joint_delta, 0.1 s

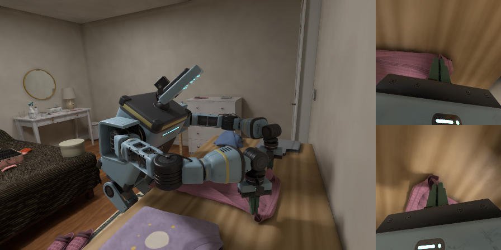R joints 115 28 -85 72 -97 90 -78, 621 -188 825, 1 0 -100, -84 -54 -1, 2. L joints 115 21 -81 61 80 -93 127, 650 173 834, 1 1 -100, 100 -3 1, 2. Torso joints 332. Base. Camera 711 -905 1333, -43 87 -24, 90 43 -4

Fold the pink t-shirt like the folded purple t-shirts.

R501505501512501502507498 L501507501516500498508503 B529500499
